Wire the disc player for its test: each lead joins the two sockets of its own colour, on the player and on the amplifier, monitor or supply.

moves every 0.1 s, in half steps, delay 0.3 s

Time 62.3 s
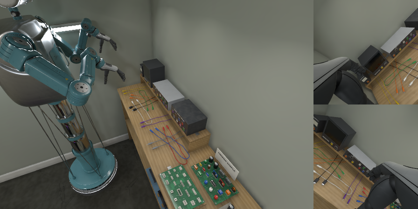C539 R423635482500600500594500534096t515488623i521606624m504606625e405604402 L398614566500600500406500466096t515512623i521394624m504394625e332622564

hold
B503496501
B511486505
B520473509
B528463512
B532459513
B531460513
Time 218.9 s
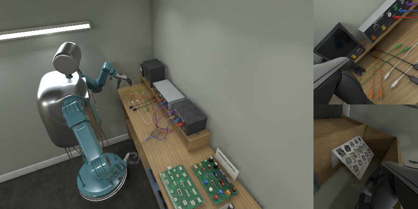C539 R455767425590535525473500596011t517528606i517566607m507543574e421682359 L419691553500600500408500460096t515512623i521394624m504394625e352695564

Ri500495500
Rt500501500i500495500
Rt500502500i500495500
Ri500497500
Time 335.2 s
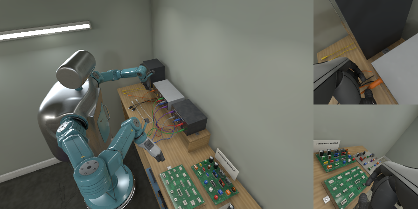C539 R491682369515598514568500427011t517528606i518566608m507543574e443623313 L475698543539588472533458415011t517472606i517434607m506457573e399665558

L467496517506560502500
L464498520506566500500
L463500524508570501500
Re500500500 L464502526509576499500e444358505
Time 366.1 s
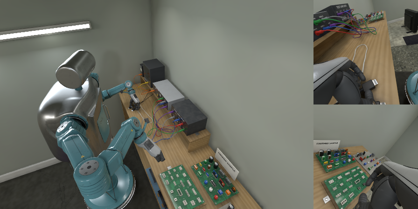C539 R491681369515598514568500427011t517528606i518566608m507543574e443622313 L439731522477594474417495555015t517474607i517431608m506456574e366699529

L507502479
L506504483
L504504487
hold
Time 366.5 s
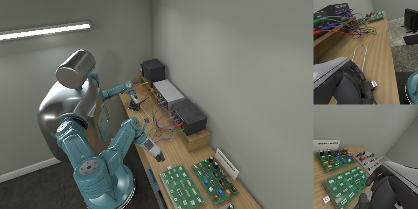C539 R491681369515598514568500427011t517528606i518566608m507543574e443622313 L440732520477594474417495555015t517474606i517431608m506456574e366700528

hold
hold
L499502504499488497500
L498504508497478495500
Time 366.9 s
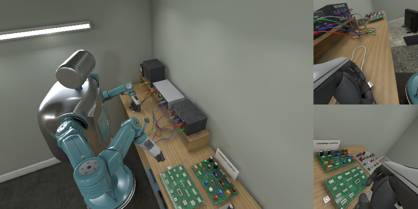C539 R491681369515598514568500427011t517528606i518566608m507543574e443622313 L441732517477594474417495555015t517474606i517431608m506456574e367701527

L498506508497482495500
L500504506
L505502510i500501500
L508502515t500497500i500503500
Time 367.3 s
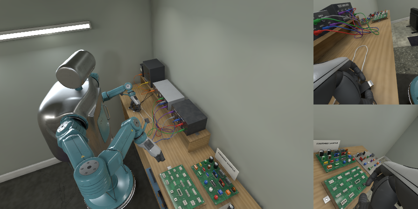C539 R491681369515598514568500427011t517528606i518566608m507543574e443622313 L441733518481594472413497548015t517474606i517431608m506456574e364701525

L506502513t501495500i501505500
hold
Li500505500
Li500505500
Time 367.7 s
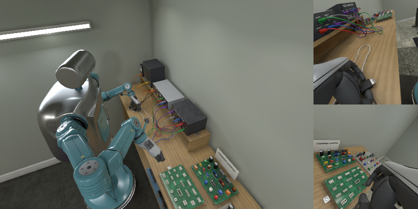C539 R491681369515598514568500427011t517528606i518566608m507543574e443622313 L442733519483594471411498546014t517474606i517432607m506456574e364701525

Lt500499500i500505500
Lt500498498i501504498
Lt501489495i503512494m500500497
Lt502481490i504518489
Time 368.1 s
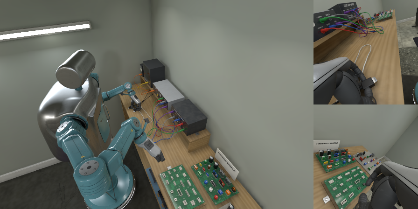C539 R491682369515598514568500427011t517528606i518566608m507543574e443622313 L442733520483594471411498546008t518469607i518436608m507456574e365701525

Lt502480489i504520488m500500497
Lm500500497
Lt502480489m500500497
Lm500500497
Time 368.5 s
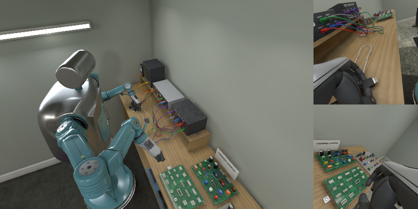C539 R491681369515598514568500427011t517528606i518566608m507543574e443622313 L442733520483594471411498546006t518469606i519438608m507456572e365701525

Lt502480488m500500497
hold
Li504521487m500500497
L500502500
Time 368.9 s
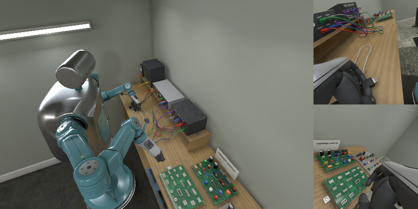C539 R491681369515598514568500427011t517528606i518566608m507543574e443622313 L442733520483594471411498546006t518468606i518438608m507456568e365701525

L500494500m500500497
L500482500
L504468501t502481489i503520488m500499498
L509456505500498500500t501482490i502519489e517498512
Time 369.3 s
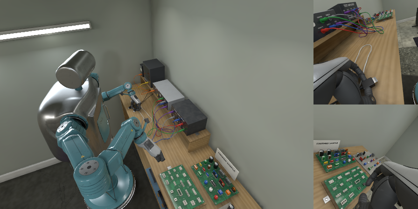C539 R491681369515598514568500427011t517528606i518566608m507543574e443622313 L442733520483594471411498546006t518468606i519438608m507456565e365701525

L514442509499490502500m500499499e521498513
L517438512500484500500t501486492i503515491m500499499
L512458508500488500500t501490495i501512494
Lt501491495i500511494
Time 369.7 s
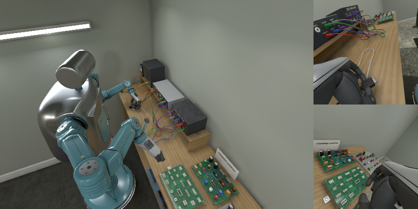C539 R491682369515598514568500427011t517528606i518566608m507543574e443623313 L443726521483594470410498544006t519468607i519438609m507455563e366701527

hold
hold
hold
L510466514500476500500
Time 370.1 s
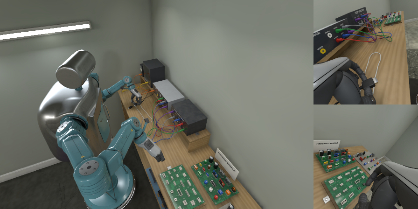C539 R491681369515598514568500427011t517528606i518566608m507543574e443623313 L445719522485594469408497538007t518468606i519438609m507455562e369700529

L520430528500452500500
L526412538501436498500
L526414544501428498500t501488495i501513493m500500501e523500506
L523420552500420500500t502486493i502515491
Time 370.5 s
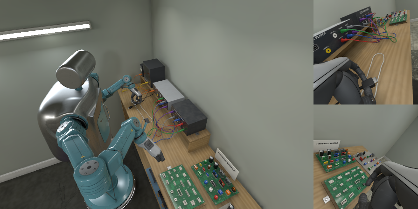C539 R491681369515598514568500427011t517528606i518566608m507543574e443623313 L447714524488594468404497528007t518468606i519438609m507455562e369700529

L519428559498416499500t502484492i503517490e515484526
L515442564501412498500t502482490i503518489e507478532
L510456566501408498500t502480489i502520487e500472538
L505472567500408500500t502479488e507478530
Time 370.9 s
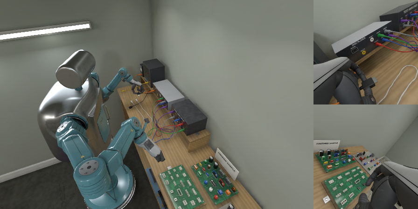C539 R491681369515598514568500426011t517528606i518566608m507543574e443623313 L453697534507594467403498475007t518468606i520438609m507455563e373700531

L502486566500408500500e510478528
L500502559501410498500e513480525
L498516552503414499500e522490516
L500522540502428501500e530500504
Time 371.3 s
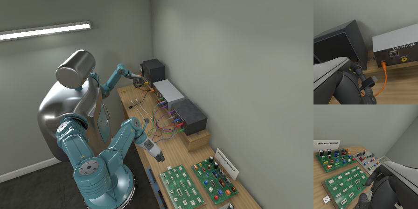C539 R491681369515598514568500427011t517528606i518566608m507543574e443622313 L455688548526594478438498421006t519468607i519439608m507454563e375694538

L501524528500442500500e528504497
L502526520500450500500e504460539
L505532516500450500500t501482490e490394594
L505538516500446500500e505358607
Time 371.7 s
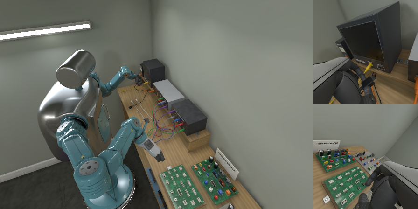C539 R491681369515598514568500427011t517528606i518566608m507543574e443623313 L455691559534594496490499400005t519467606i519439608m507454563e379692541

L501538515500452500500t501481490i503520487e523386571
L503532511500464500500t502480489e529434533
L520520511500480500500t502482490i503519487e533478509
L537508514t502484492i503518489m500500499
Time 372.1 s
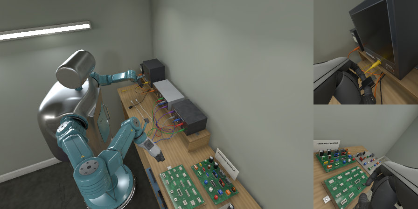C539 R491681369515598514568500427011t517528606i518566608m507543574e443623313 L456698563533594510527500404005t519467606i519439608m507455563e380675555

L537502514t501488495i502514492
L524500510t500492497i501510495
L511498504i502510494
Lt500491496
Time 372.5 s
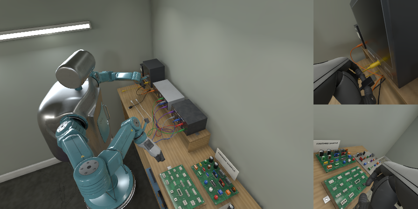C539 R491681369515598514568500427011t517528606i518566608m507543574e443622313 L461702566531594514539501408005t519467606i518439608m507454563e387668559

hold
hold
L508500501502504513500e522474509
L514500502504508527500e545444517
